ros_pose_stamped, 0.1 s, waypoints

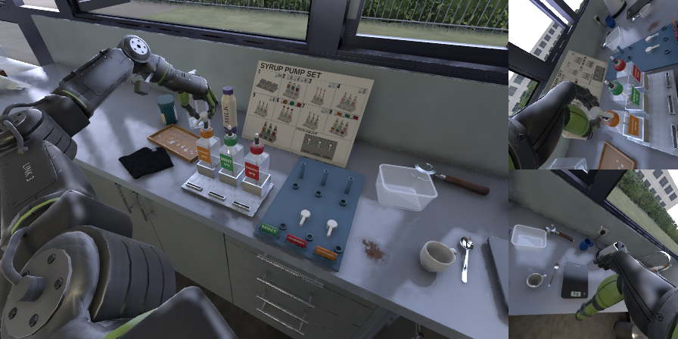R 585 -108 371, 0 0 -100, 100 0 0, 96, tips 15 -12 123, 21 106 124, 4 106 125, -13 107 122, -28 104 102. L 399 643 227, 24 6 -97, -82 55 -17, 18, tips 14 -31 123, 23 -65 125, 5 -64 125, -10 -43 56, -22 -41 51. Base. Head 48 41. Camera 79 65 577, 50 56 -66, 74 -67 0
right_pose: {position: {x: 0.5851, y: -0.1081, z: 0.3714}, orientation: {x: -0.707, y: -0.707, z: 0.001, w: 0.001}}
right_gripper: {position: 0.0960}
right_thumb: {thumb_x: 0.0150, thumb_y: -0.0120, thumb_z: 0.1231}
right_index: {index_x: 0.0211, index_y: 0.1056, index_z: 0.1242}
right_middle: {middle_x: 0.0040, middle_y: 0.1063, middle_z: 0.1253}
right_ring: {ring_x: -0.0125, ring_y: 0.1067, ring_z: 0.1216}
right_little: {little_x: -0.0281, little_y: 0.1044, little_z: 0.1022}
left_pose: {position: {x: 0.3992, y: 0.6430, z: 0.2265}, orientation: {x: -0.475, y: 0.871, z: -0.030, w: 0.121}}
left_gripper: {position: 0.0185}
left_thumb: {thumb_x: 0.0142, thumb_y: -0.0314, thumb_z: 0.1235}
left_index: {index_x: 0.0234, index_y: -0.0653, index_z: 0.1252}
left_middle: {middle_x: 0.0053, middle_y: -0.0643, middle_z: 0.1251}
left_ring: {ring_x: -0.0100, ring_y: -0.0426, ring_z: 0.0561}
left_little: {little_x: -0.0217, little_y: -0.0415, little_z: 0.0508}
base: {forward: 0.0000, left: 0.0000, turn_left: 0.000}
head: {pan: 0.840, tilt: 0.712}

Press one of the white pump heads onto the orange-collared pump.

right_pose: {position: {x: 0.5843, y: -0.1077, z: 0.3718}, orientation: {x: -0.707, y: -0.707, z: 0.001, w: 0.001}}
left_pose: {position: {x: 0.4010, y: 0.6441, z: 0.2238}, orientation: {x: -0.483, y: 0.875, z: -0.012, w: 0.011}}
left_gripper: {position: 0.0035}
left_thumb: {thumb_x: 0.0170, thumb_y: -0.0531, thumb_z: 0.1157}
left_index: {index_x: 0.0218, index_y: -0.0543, index_z: 0.1221}
left_middle: {middle_x: 0.0053, middle_y: -0.0531, middle_z: 0.1208}
left_ring: {ring_x: -0.0102, ring_y: -0.0428, ring_z: 0.0560}
left_little: {little_x: -0.0209, little_y: -0.0406, little_z: 0.0514}
base: {forward: -0.0001, left: 0.0001, turn_left: 0.000}
head: {pan: 0.825, tilt: 0.714}
